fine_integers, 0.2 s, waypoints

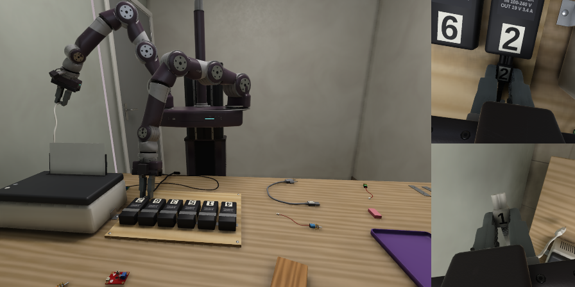R 206 -593 361, -2 -50 -87, -31 83 -47, 18. L 422 -129 34, 28 -1 -96, -1 -100 0, 18. Base. Camera 1075 202 396, -96 -11 -24, -11 99 -2
20599,-59339,36080,4529,-29065,7702,1789,42174,-12871,3447,31047,-197,4502,1788,0,0,0

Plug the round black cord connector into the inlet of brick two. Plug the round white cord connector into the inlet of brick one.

20640,-59331,36082,4524,-29078,7709,0,43025,-12907,3581,31033,-164,4577,0,14,2,4
